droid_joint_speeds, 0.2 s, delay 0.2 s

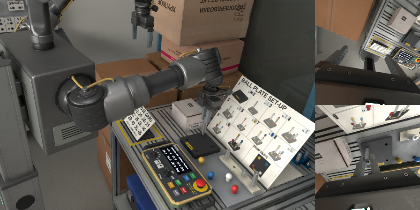R joints 100 10 -121 62 -69 23 -26, 646 -183 124, -1 0 -100, -20 -98 0, 17. L joints 130 18 -115 85 -84 38 151, 552 188 376, 0 0 -100, 0 -100 0, 110. Torso joints 714. Base. Camera -219 -889 862, 54 65 -53, 79 -61 6

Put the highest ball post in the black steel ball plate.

[-0.03, 0.00, 0.00, 0.00, 0.02, -0.03, 0.01, 1.00, 0.00, 0.01, 0.00, 0.01, 0.00, 0.00, 0.01, 0.00, 0.000, 0.000, 0.000, 0.00]
